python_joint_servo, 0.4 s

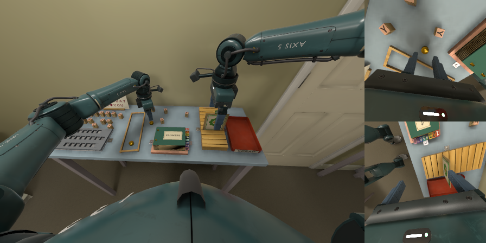R joints 119 27 -116 101 -65 75 -26, 443 -98 1070, -1 1 -100, 100 1 -1, 110. L joints 73 26 -75 61 -107 89 150, 587 207 915, 0 1 -100, -89 -46 0, 37. Torso joints 441. Base. Head 3 46. Camera 110 4 1370, 70 3 -72, 5 -100 0
right.servo_j([2.082, 0.475, -2.023, 1.758, -1.140, 1.306, -0.460])
right.gripper.move(0.110)
left.servo_j([1.270, 0.461, -1.310, 1.059, -1.873, 1.554, 2.615])
left.gripper.move(0.037)
torso.move(0.441)
base.move(0.000, 0.000, 0.000)
head.move(0.050, 0.801)

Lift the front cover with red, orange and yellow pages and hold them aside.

left.servo_j([1.278, 0.540, -1.309, 1.347, -1.844, 1.632, 2.614])
left.gripper.move(0.095)
head.move(0.048, 0.800)
